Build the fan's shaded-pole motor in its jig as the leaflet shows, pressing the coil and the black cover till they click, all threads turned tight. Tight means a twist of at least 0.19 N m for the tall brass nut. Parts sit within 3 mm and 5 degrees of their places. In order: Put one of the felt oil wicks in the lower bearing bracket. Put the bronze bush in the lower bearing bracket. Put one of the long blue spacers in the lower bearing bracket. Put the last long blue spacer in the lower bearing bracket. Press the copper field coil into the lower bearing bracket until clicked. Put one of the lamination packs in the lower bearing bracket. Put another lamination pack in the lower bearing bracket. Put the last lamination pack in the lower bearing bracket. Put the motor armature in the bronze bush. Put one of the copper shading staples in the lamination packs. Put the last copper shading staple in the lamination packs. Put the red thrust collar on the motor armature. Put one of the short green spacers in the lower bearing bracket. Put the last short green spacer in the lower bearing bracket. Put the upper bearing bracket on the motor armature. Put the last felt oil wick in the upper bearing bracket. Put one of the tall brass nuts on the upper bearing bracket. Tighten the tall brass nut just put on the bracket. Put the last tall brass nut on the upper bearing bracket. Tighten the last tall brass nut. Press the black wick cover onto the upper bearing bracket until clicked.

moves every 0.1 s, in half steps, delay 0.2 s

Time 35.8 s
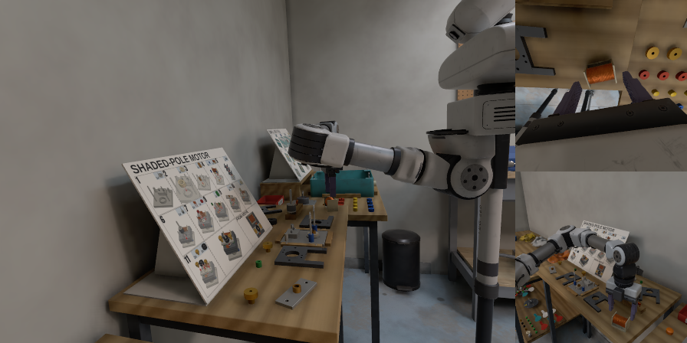C508 R564564514501600499505501600075e531511430

R500540500
R500548500
R500540500
R500524500
R499512498
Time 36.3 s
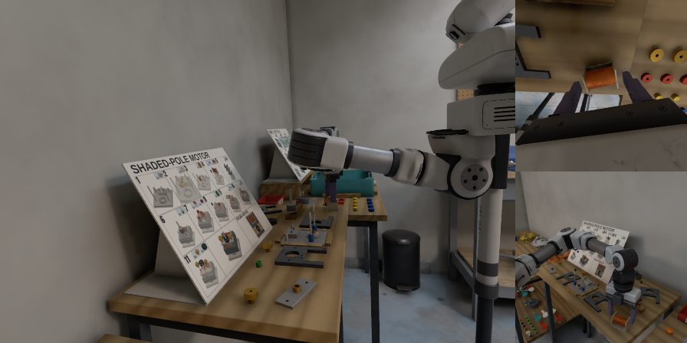C508 R564571514501600500504500600075e530514429

hold
hold
R500500500500500500473
hold
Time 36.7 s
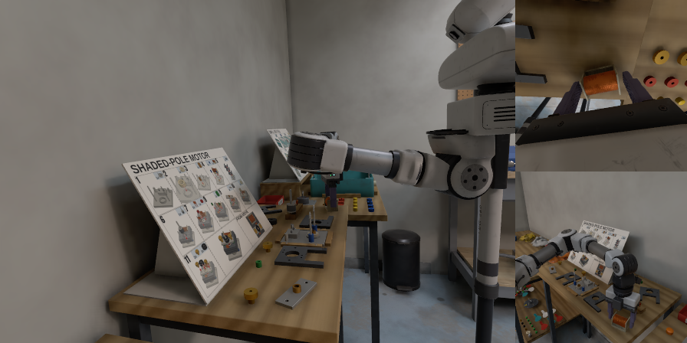C508 R564573513501600500504500600075e530515429

hold
hold
hold
hold
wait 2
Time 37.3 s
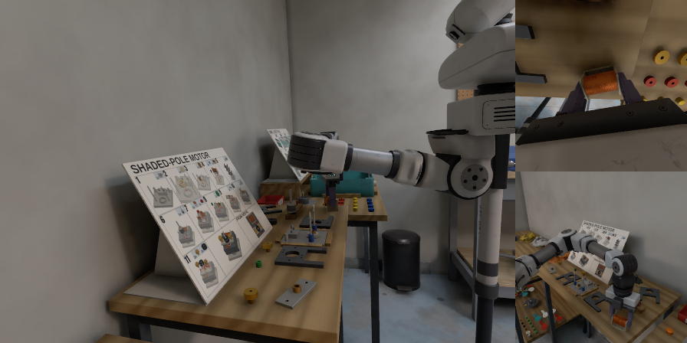C508 R564573513501600500504500600057e530515429

R495484493
R487468481500502500500
R468454453500504500500
R451452423500508500500
R433458398500512500500
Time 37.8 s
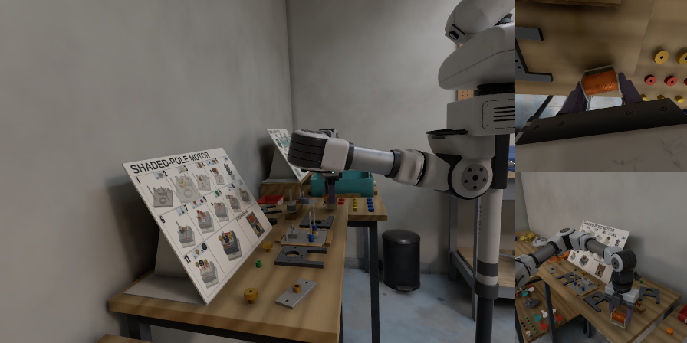C508 R560567507501600500506500600057e530513424

R426468386500514500500
R421478380498516501500
R420482378498518501500
R418486379498518501500e547496374
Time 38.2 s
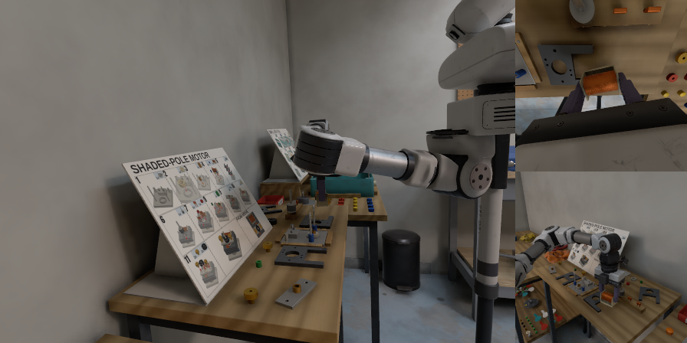C508 R547561488501600501515499599057e533515399

R421490380498516501500e556488384
R422494382498514501500e555502397
R427498388498514501500e556506408
R436506404500512500500e554490428
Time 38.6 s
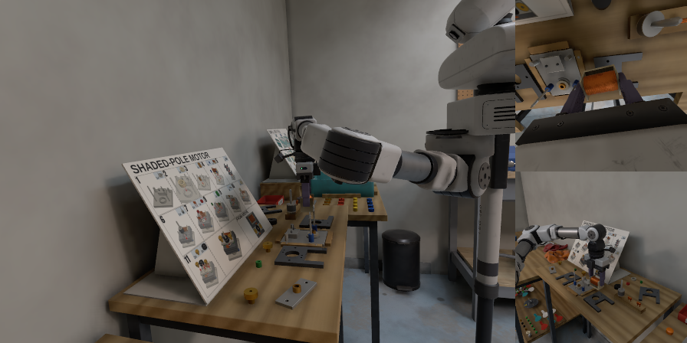C508 R531559464501600500526499597057e543515376

R449512424498508501500e543488448
R468518453
R483522477
R495514493
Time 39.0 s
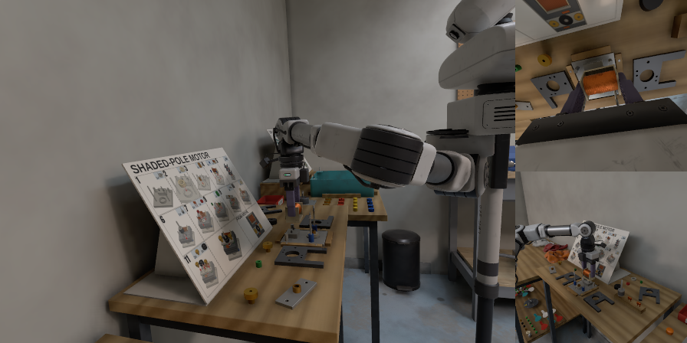C508 R521562448501600500532500595057e551515364

hold
hold
R500508500
R500518500
R500522500
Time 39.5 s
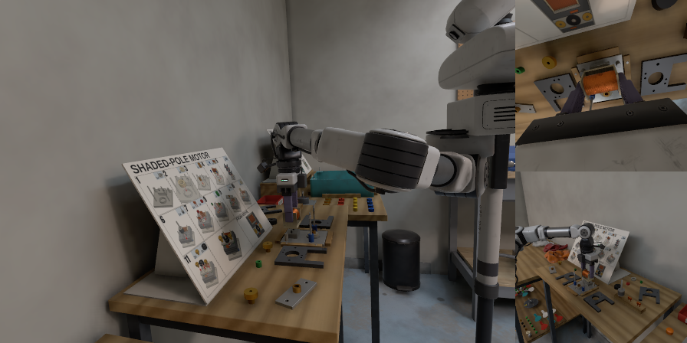C508 R520564448501600500532500595057e551516364

R500518500
R500510500
hold
hold
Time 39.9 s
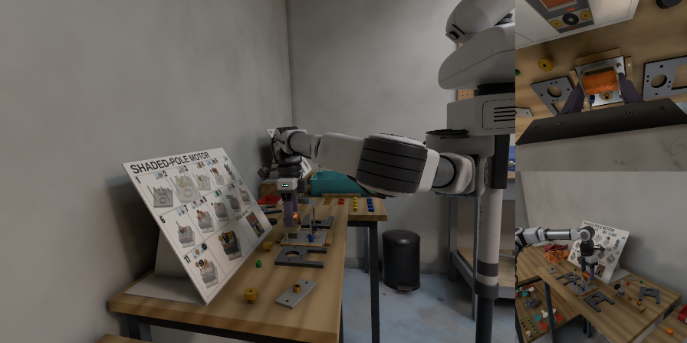C508 R520568448501600500532500595057e551518363

R500510500
R500518500
R500526500
R500534500
R500534500
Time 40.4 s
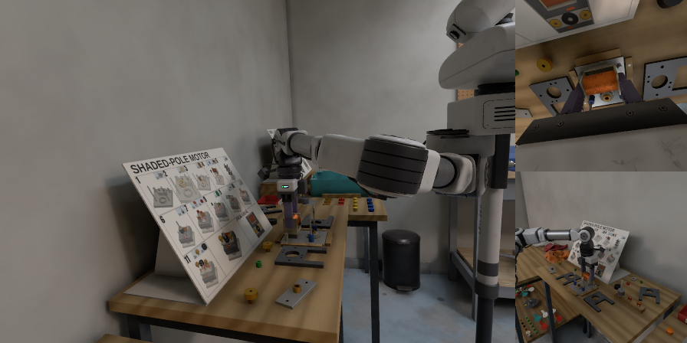C508 R520568448500600500532500595057e551518363

hold
hold
R500522500
R500510500
R500502500
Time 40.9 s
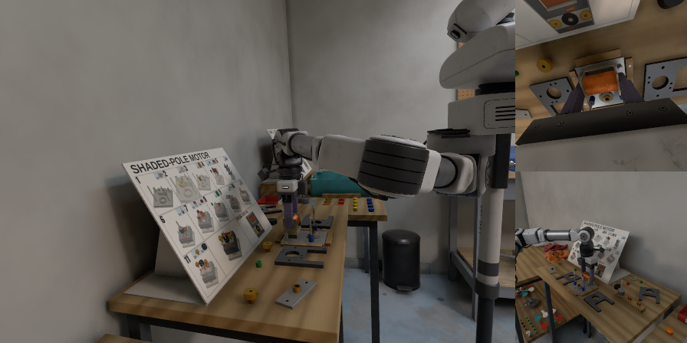C508 R520568448500600500532500595057e551519363

R500496500
R500494500
hold
hold
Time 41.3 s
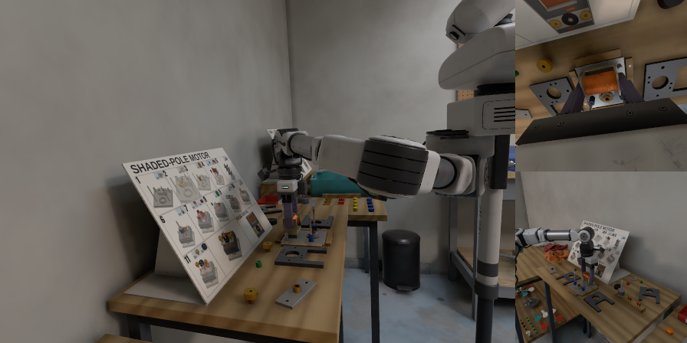C508 R520568448500600500532500595057e551518363

hold
hold
R502498499
R502502499500500500510
R500502500500500500507
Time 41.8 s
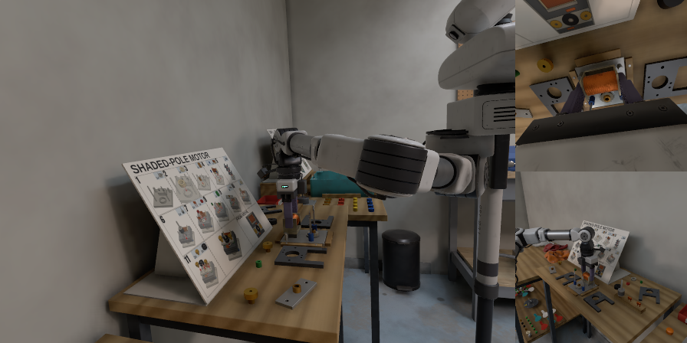C508 R520568448500600500532500595057e551518363

hold
hold
hold
hold
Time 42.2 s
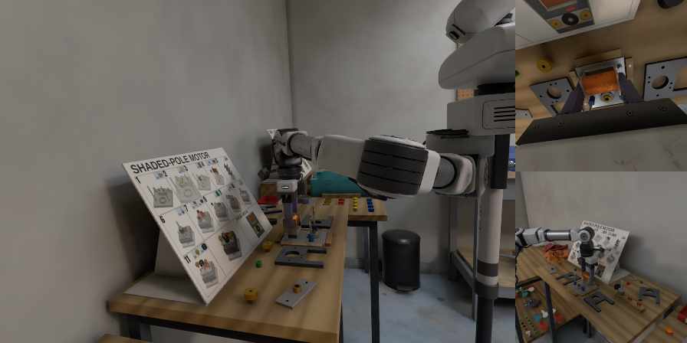C508 R520568448500600500532500595064e551518363

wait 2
R500478500
R502456499500498500540
R505436496500484500540
R510432493500470500540
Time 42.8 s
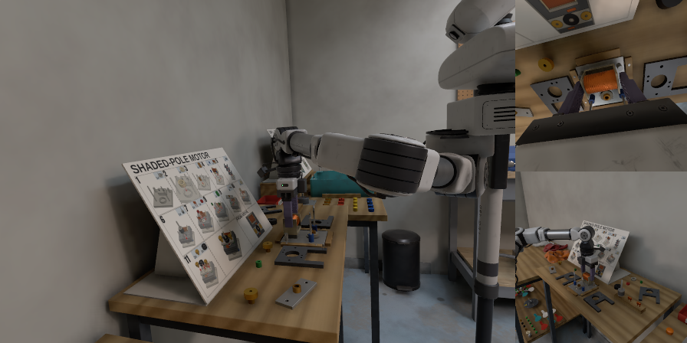C508 R520564447500600500531500595064e551516364

R519442498500458500539
R529462511500450500500
R539488535502432499500
R546508554500416500500
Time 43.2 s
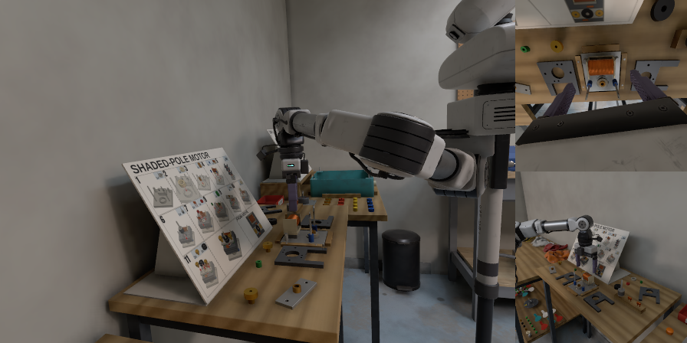C508 R523553447500600500506500600110e554508364

R549522566500404500500e478472540
R548528569500398500500e470486546
R544536570502396499500e460508548
R544544570502400499500e456518554
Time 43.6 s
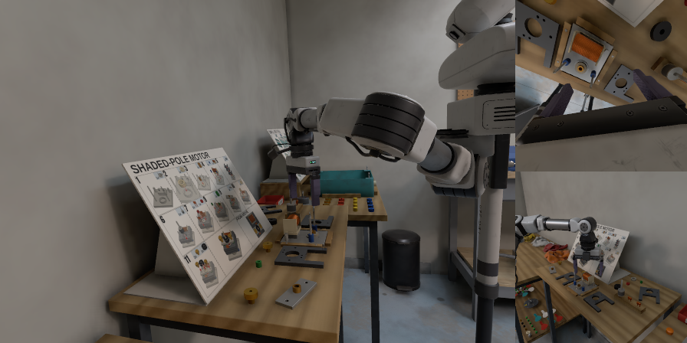C508 R534557461500600499439501579110e551502371

R541554567502416499500e454528553
R537560558502436499500e463520551
R524554540502464499500e476514535
R513540520e487512519
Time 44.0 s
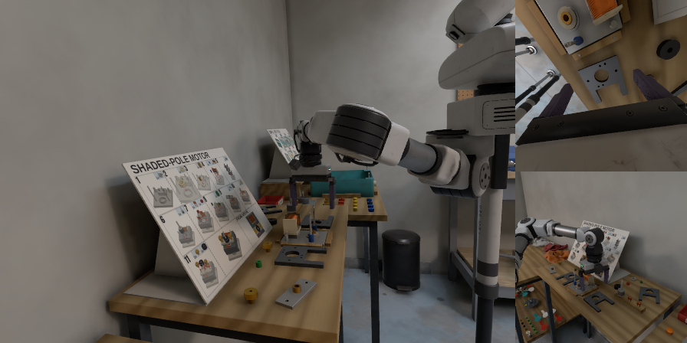C508 R542567473501600500407501537110e542506382

R503522507
hold
hold
hold
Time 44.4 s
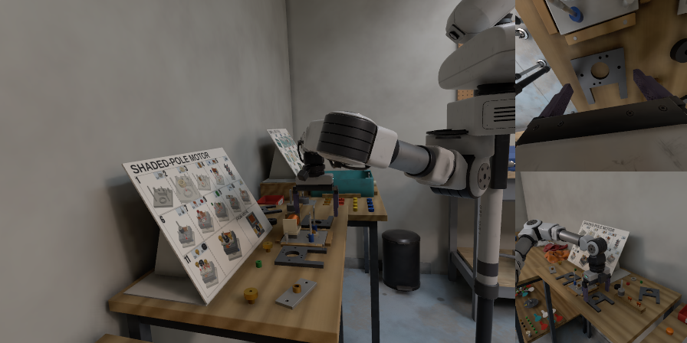C508 R543571475501600500406501535110e540507385

R500514500
R500528500501500502500
R500532500
R500526500
R501516502
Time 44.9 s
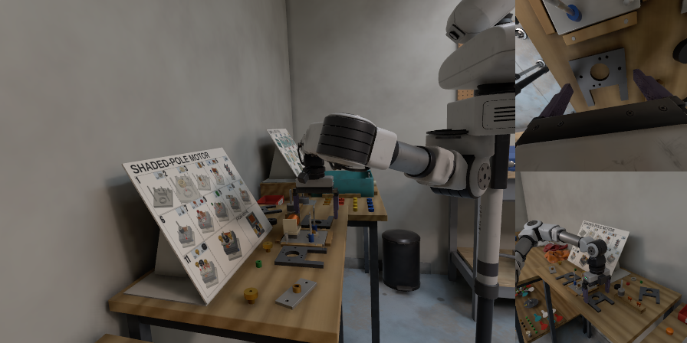C508 R543575475501600500406500535110e540509385

R500510500
R500502500
hold
R500500500500500500474
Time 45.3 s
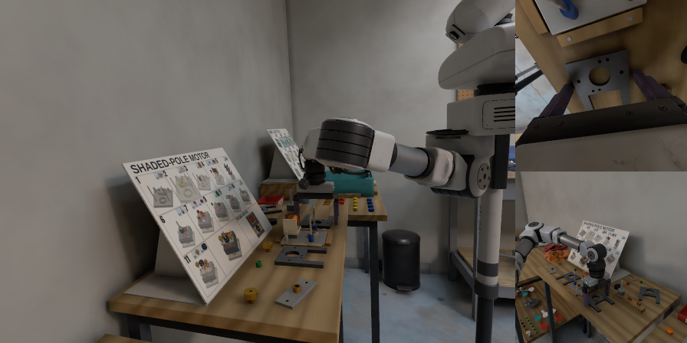C508 R543578475501600501406500535110e539510385

R500500500
hold
hold
hold
hold
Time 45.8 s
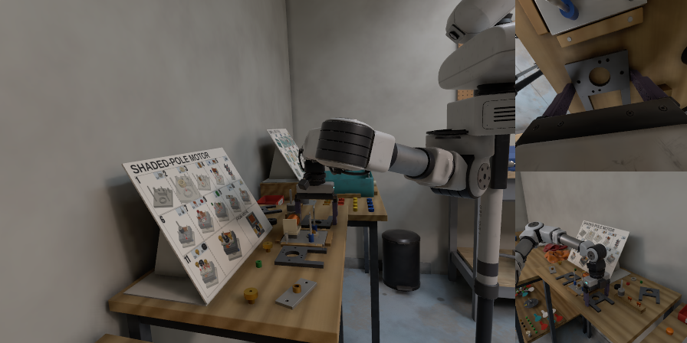C508 R543578475501600501406500535094e539510385

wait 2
R499476498500492500500
R498450495500478500500
R495414485500450500500e522462486
R491390474500424500500e525468473
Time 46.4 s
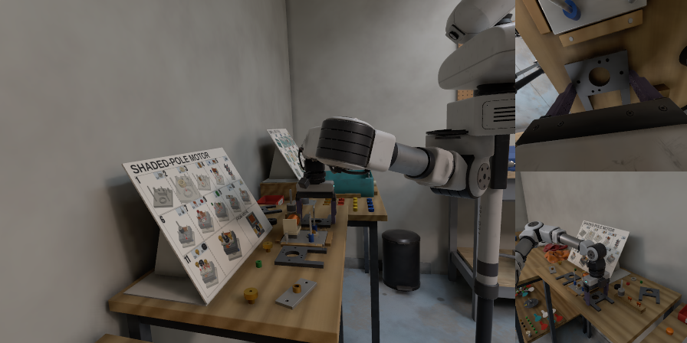C508 R542574475501600501404500529094e540508384

R487386460500406500500e528480464
R481400447500400500500e535478456
R475418434500398500500e552466444
R471432423500398500500e555474441
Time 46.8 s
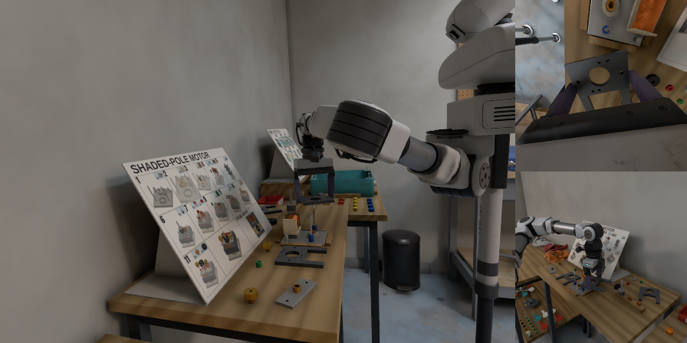C508 R539551466500600501407500463094e546502377

R468454413500404500500e551496438
R468480413500412500500e551502438
R471516425500428500500
R479540443500444500500
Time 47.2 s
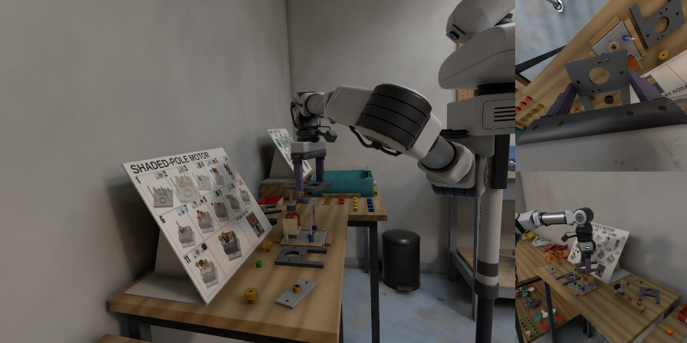C508 R534544451500600501443501418094e557500365

R488550468500466500500
R494540487498482501500
R499522498
hold
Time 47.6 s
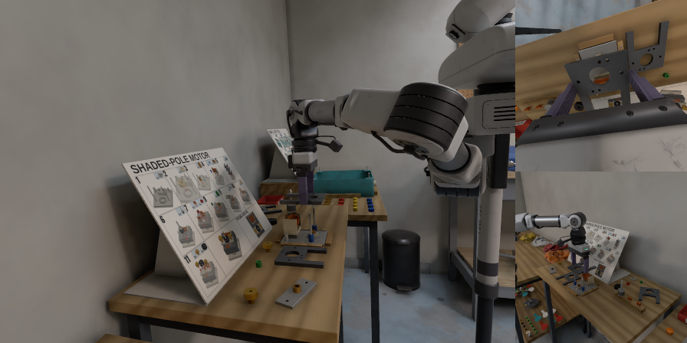C508 R531553443500600500469500405094e562501359

hold
R500498500
hold
R500502500
R501510502
R499516503
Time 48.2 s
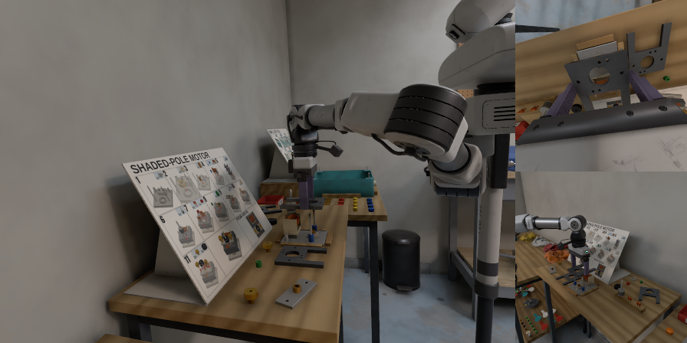C508 R531553443500600500468500405094e562502359

R499520503
R500522500
R502528499
R502528499
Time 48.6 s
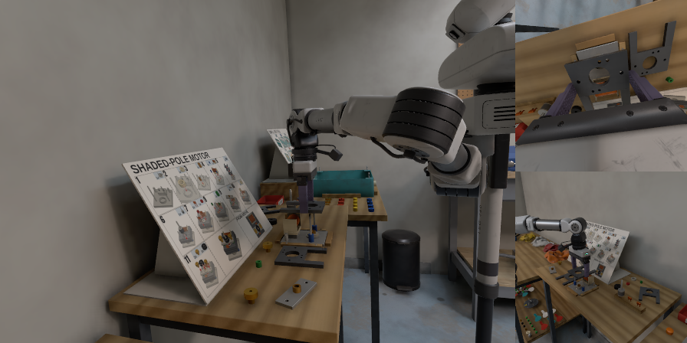C508 R531558444500600500468500405094e561503359

R500526500
R500532500
R500552500
R500566500
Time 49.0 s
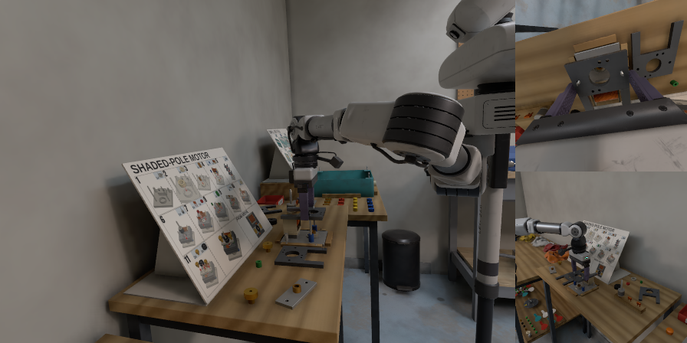C508 R531560444500600500468500405094e561504359

R499562498
R502524499
R502508499
hold
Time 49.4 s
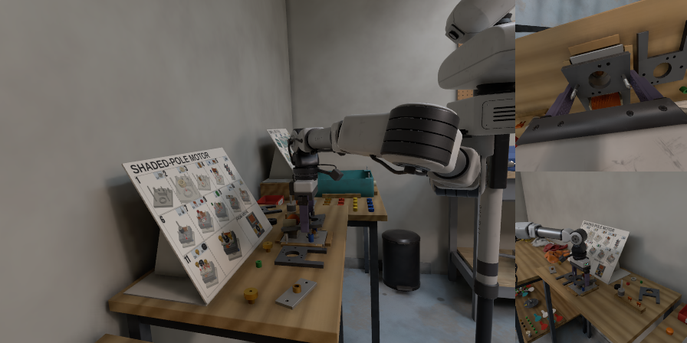C508 R531570444500600500468500405094e560508358

hold
R502502499499500498510
R502502499499500498507
hold
hold
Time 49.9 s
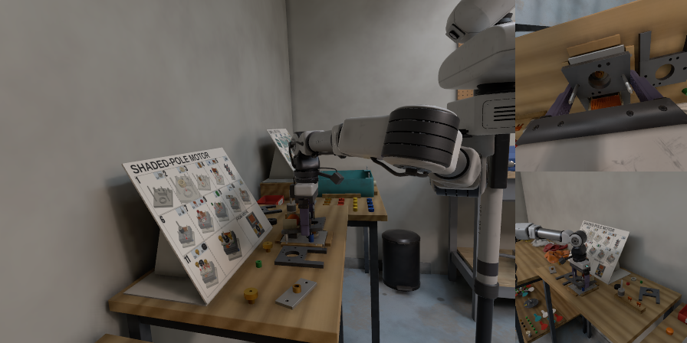C508 R531571444499600500468500405097e560508358

hold
hold
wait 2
R500478500
R500456500
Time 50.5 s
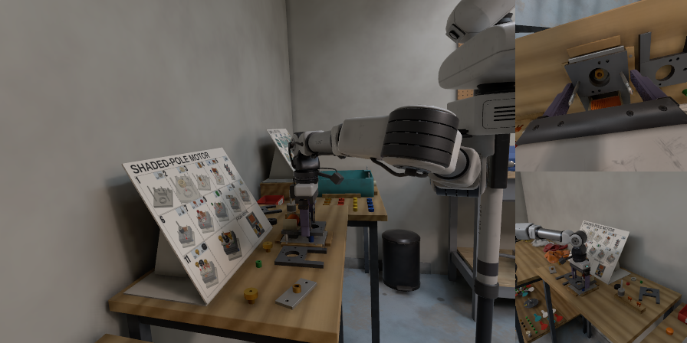C508 R531571444500600500468500405101e559508358

R498430501
R499420503
R496420511502498499500
R493432523500494500509
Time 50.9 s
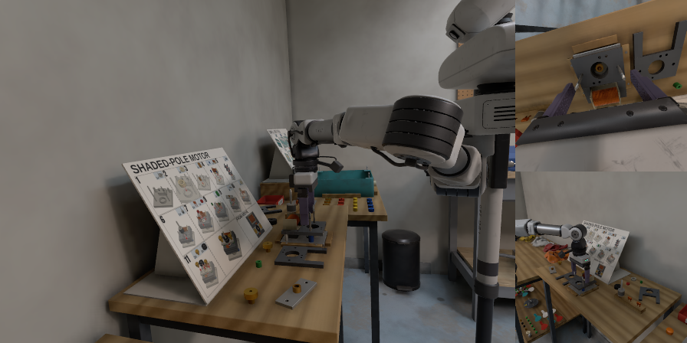C508 R531559444500600500468500405101e561503359

R480444555500490500500e457486552
R468456586500486500500e430498579
R455476612500482500500e421496603
R450494620500478500500e428490615
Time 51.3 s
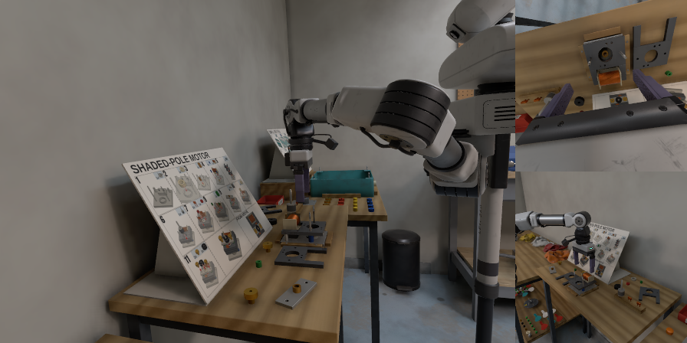C508 R526546456500600500476500403110e554500368

R450508625500474500500e425516618
R451520627500472500500e432524619
R451530627500472500500
R452534624501472502500
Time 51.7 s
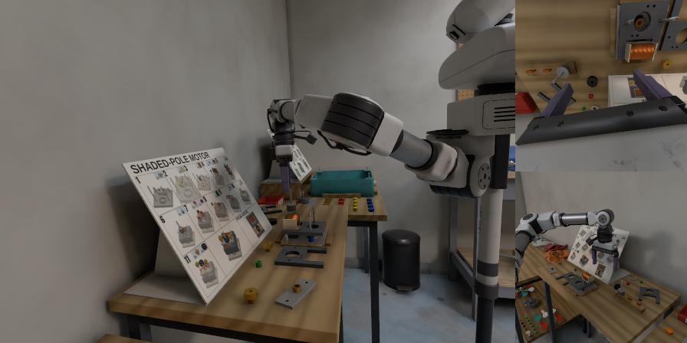C508 R517548478501600499491500400110e540501392

R451540622503472501500
R450546620503474501500
R452554615501476502500
R456558609501478502500
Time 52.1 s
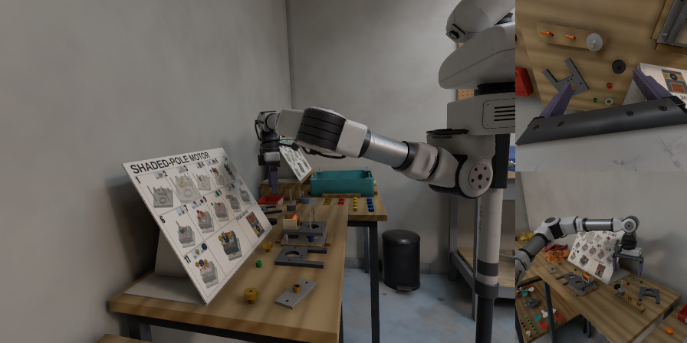C508 R508555502502600500510499400110e533504416

R463562590501482502500
R471560568501488502500
R481552541501494502500
R489540520501496502500
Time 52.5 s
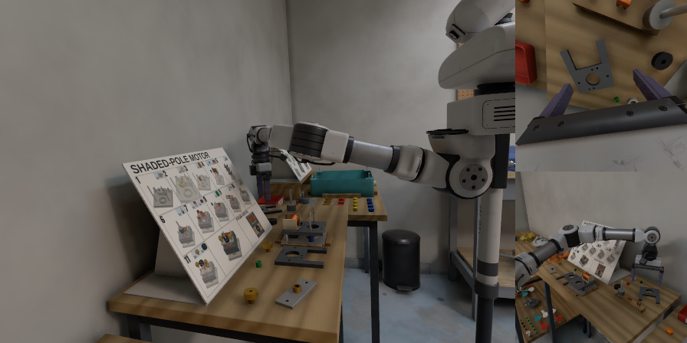C508 R501567521501600499522499402110e532511436

R494522507
hold
hold
hold
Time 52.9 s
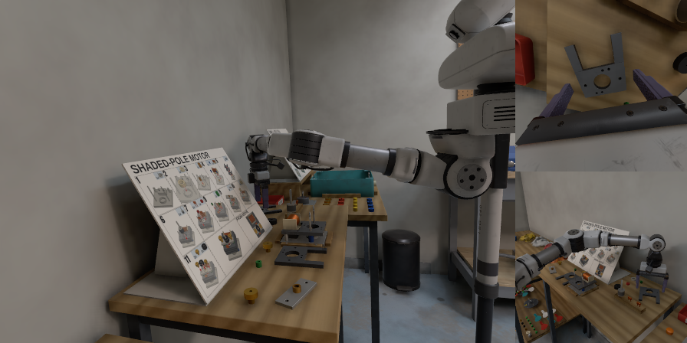C508 R500572523501600499524499403110e532514439

R499516498
R500530500
R500536500
R500526500
R500516500
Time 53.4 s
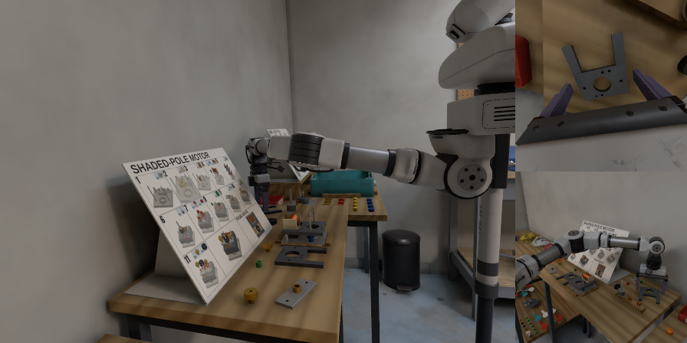C508 R499577523501600499524499403110e531516439

R500508500
hold
hold
R500500500501500502475
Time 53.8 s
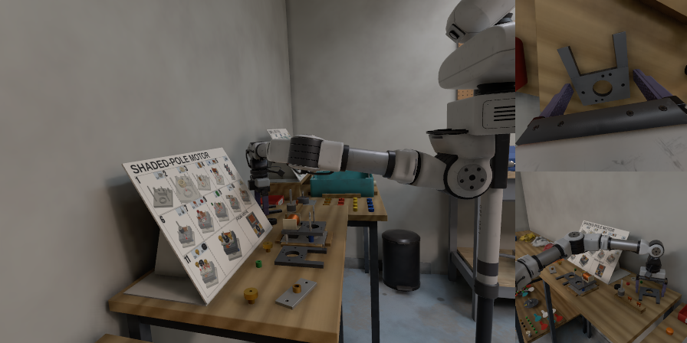C508 R499579523501600499524499403110e531517439

hold
hold
hold
hold
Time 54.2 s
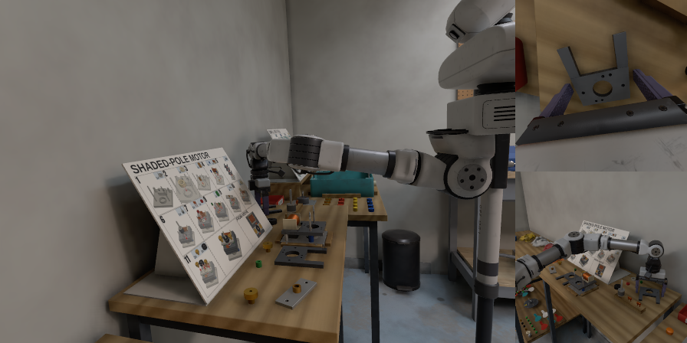C508 R499579523500600500524500403110e531517438

hold
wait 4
R505478498500504500500
R513452494500514500500
R523418483500540500500
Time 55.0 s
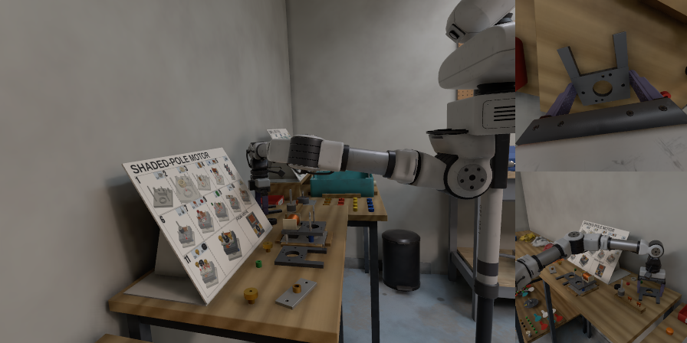C508 R499579523500600500524500403094e531517438

R533402470500570500500
R537402455500590500500
R538416446500598500500
R534434439500602500500e500488436
